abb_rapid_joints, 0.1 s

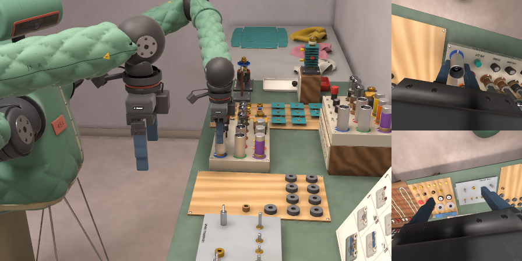R joints 15 118 5 116 124 -96 25, 508 -539 347, 0 0 -100, 0 100 0, 110. L joints 112 34 -106 119 -76 78 -101, 625 31 97, 0 0 -100, 5 100 0, 32. Torso joints 488. Base. Camera 676 -1408 793, -8 90 -42, 100 7 -3
T_ROB_R: MoveAbsJ [15.2,117.9,4.9,116.1,123.6,-95.6,25.2], vmax, fine, tool0;
T_ROB_R: g_MoveTo 110.0;
T_ROB_L: MoveAbsJ [112.4,33.7,-106.3,119.3,-75.8,78.2,-101.5], vmax, fine, tool0;
T_ROB_L: g_MoveTo 31.5;
Set_torso [488.3];
Set_base [0.0,0.0,0.0];

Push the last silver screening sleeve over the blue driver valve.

T_ROB_L: MoveAbsJ [111.6,33.5,-106.9,119.4,-77.0,77.5,-101.1], vmax, fine, tool0;
T_ROB_L: g_MoveTo 0.0;
